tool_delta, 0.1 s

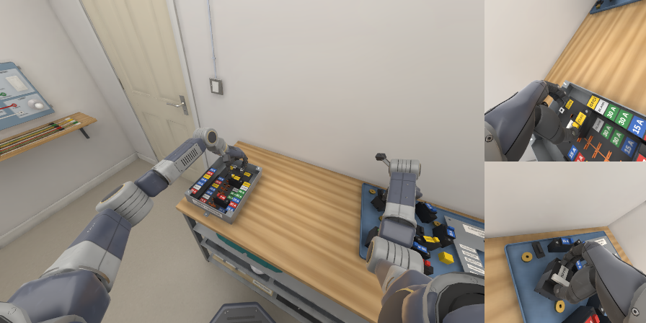R 635 584 399, 0 100 -1, 99 0 16, 38, tips 15 20 124, 24 73 125, 6 73 125, -10 40 64, -21 39 57. L -27 534 522, 0 100 0, -85 0 -53, 53, tips 15 -13 124, 24 -80 125, 7 -81 126, -10 -41 66, -21 -39 59. Base. Head -3 43. Camera 672, 0 68 73, 100 0 0

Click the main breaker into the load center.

R504495450499501497484t505547479i498475492m499475489r500500497l501500499 L500501500500500500501t500501500i500500500m500500500r500500499l500500500 B500500500
